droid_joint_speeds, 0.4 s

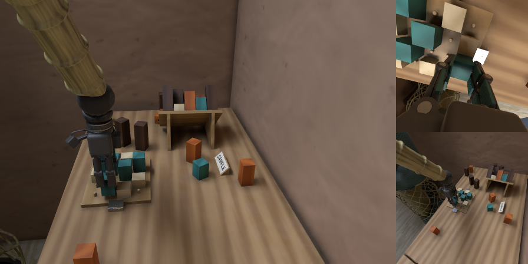R joints 148 40 1 132 -77 -35 76, 523 -363 80, 1 1 -100, -44 -90 -1, 37. Torso joints 655. Base. Camera 335 -1075 591, 50 73 -47, 83 -55 3

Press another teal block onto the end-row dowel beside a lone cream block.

[-0.11, -0.03, 0.00, -0.02, -0.10, 0.08, 0.09, 0.76, 0.001, 0.000, 0.000, 0.000]
